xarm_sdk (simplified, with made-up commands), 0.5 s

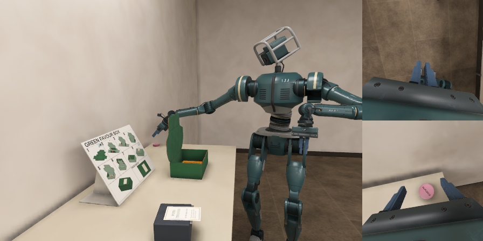R 261 -857 880, 23 -64 -73, -94 -34 1, 88. L 383 201 921, 26 1 -97, 1 -100 -1, 10. Base. Camera 1578 315 1266, -81 -57 -16, -57 82 -4
right.set_servo_cartesian([261.2, -857.5, 879.9, 179.3, -42.9, -69.5])
right.set_gripper_position(680)
left.set_servo_cartesian([382.6, 200.9, 920.9, -179.6, -14.9, 0.3])
left.set_gripper_position(75)
base.move(0.0, 0.0, 0.0)

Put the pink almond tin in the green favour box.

right.set_servo_cartesian([261.2, -860.2, 804.3, 179.3, -38.7, -70.5])
right.set_gripper_position(606)
left.set_servo_cartesian([382.5, 200.7, 921.0, -179.5, -14.9, 0.2])
left.set_gripper_position(76)
base.move(0.0, -0.2, 0.0)
